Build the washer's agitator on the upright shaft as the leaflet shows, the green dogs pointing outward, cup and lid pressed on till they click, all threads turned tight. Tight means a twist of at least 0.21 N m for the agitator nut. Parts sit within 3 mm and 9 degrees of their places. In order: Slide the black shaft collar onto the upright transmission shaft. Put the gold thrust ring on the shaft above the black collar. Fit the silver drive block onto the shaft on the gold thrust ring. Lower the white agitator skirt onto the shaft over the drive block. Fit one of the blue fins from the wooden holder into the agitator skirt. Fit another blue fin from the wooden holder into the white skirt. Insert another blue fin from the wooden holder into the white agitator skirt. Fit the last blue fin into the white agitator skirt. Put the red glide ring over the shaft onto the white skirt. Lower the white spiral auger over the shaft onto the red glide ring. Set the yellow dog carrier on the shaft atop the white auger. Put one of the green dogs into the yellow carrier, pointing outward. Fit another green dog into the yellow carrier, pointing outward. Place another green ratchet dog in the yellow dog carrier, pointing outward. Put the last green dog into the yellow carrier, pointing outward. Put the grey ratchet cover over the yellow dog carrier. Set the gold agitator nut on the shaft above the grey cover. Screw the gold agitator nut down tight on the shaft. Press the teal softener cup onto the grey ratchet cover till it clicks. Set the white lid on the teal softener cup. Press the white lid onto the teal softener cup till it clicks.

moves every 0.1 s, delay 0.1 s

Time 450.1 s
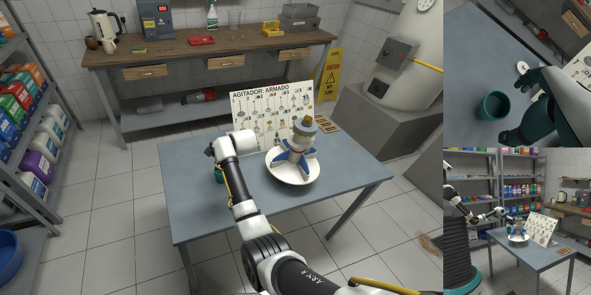C543 R506650386500600500470500596076t515501625i523592625m506592625r490540566l478539559e525617286 E482542

R495510500
R491521501
R489526501499500499500
R491522501
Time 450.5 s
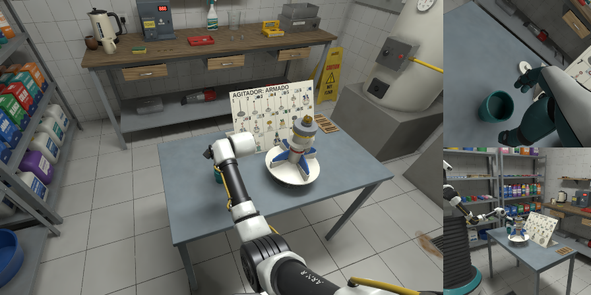C543 R504654386500600500470499595076t515501625i523592625m506592625r490540566l478539559e524617286 E482542

R494517500
R496513498
R498507498
hold
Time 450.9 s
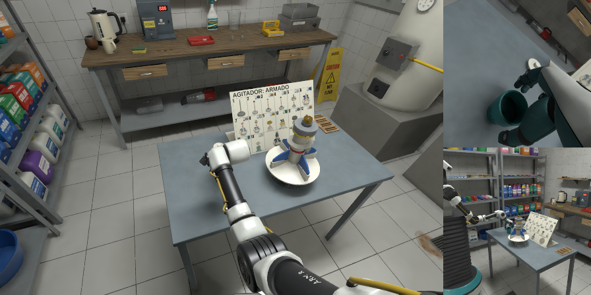C543 R502662387500600500470500595076t515501625i523592625m506592625r490540566l478539559e523617285 E482542

hold
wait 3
R499498500
hold
hold
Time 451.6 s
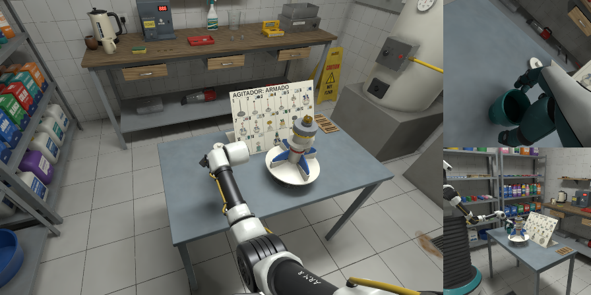C543 R502663387500600500470500595076t515501625i523592625m506592625r490540566l478539559e522617285 E482542

hold
Rt500505500i500493500m500494500
Rt500511500i500487500m500488500
Rt500511500i500487500m500488500
Rt500511500i500489500m500488500
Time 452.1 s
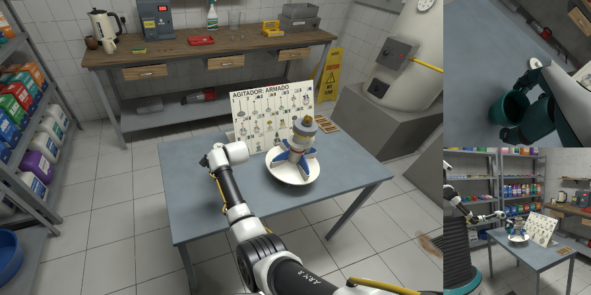C543 R502663387500600500470500595060t515508625i523583625m506583625r490540566l478539559e522617286 E482542

Rt500509500i500495500m500495500
Rt500499500i501500500m500501500
Rt501513499i499494500m500495499r500500499l500500499
Rt502526495i499487498m500488496r500500497l501500497
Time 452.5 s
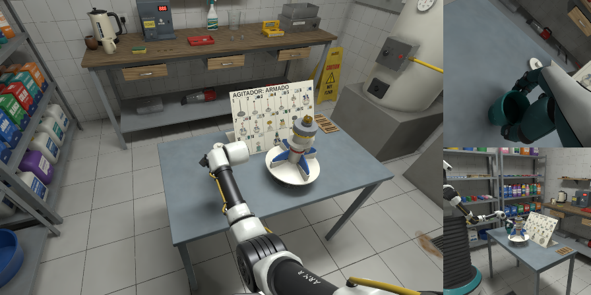C543 R502663387500600500470500595054t515510625i524579625m506579625r490540566l478539559e522617286 E482542

Rt503536492i498482497m499483495
Ri498482496r500500497l501501497
Rt503537491i498479496m500481495r500500497l501500498
Rl500500498
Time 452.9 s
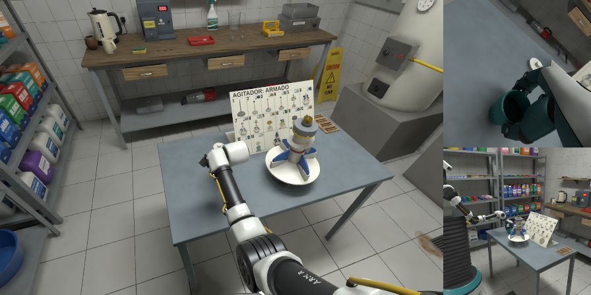C543 R502663387500600500470500595050t515513625i524578625m505577625r490540562l479540556e522617286 E482542

Rt503537490r500500497l500500498
hold
R499491499t503535491i497482496m499483495r500501497l500501498
R499479499t502533492m499484495l500501498
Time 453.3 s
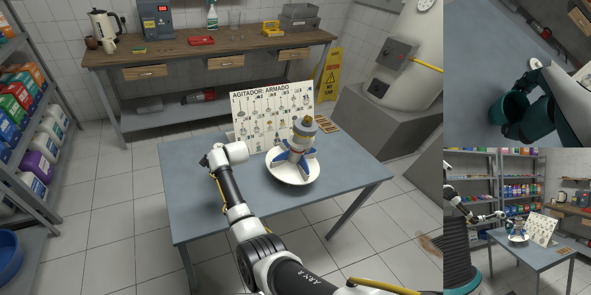C543 R502663387500600500470500595049t515513625i525577626m506577625r490540559l479540554e522617286 E482542

R505463502t502532493i498483497
R514451507t502530494i498484497m501485496r500501499l500501499
R526446514t502529494m501486496l500501499
R535447518t502528494i498485497r499501499
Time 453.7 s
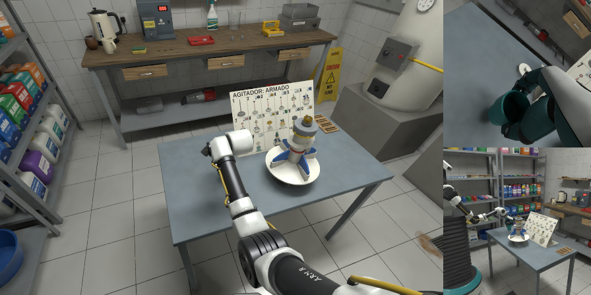C543 R505649389500600500470500596050t515512625i524578626m506577625r490541557l478541552e523616288 E482542

R540449521r499501499
R542449521
R543450521499499500500t502531493i498484497r500502499
R544451520500499500500t502533493i498483497m500485496
